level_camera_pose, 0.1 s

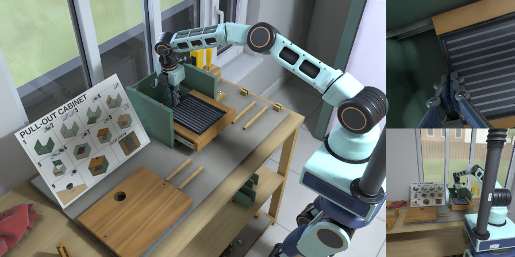R -77 999 1245, 7 99 13, 76 3 -65, 2. Base. Camera 1119, 0 68 73, 100 0 0
R481750561507599513576503435002 B500500500

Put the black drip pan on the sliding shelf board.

R481750561509599514577503436000
